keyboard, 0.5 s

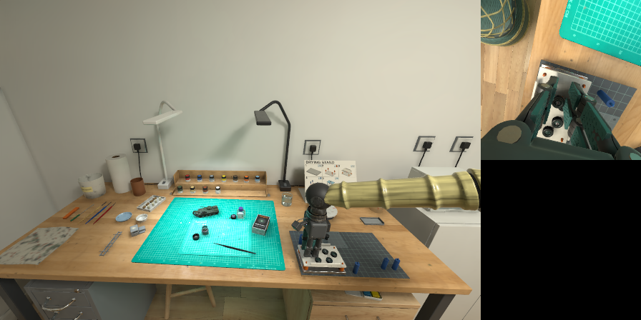R 258 571 519, 0 100 -1, 3 1 100, 21. Base. Camera 648, 0 38 93, 100 0 0

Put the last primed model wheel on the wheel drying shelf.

> f4 x21
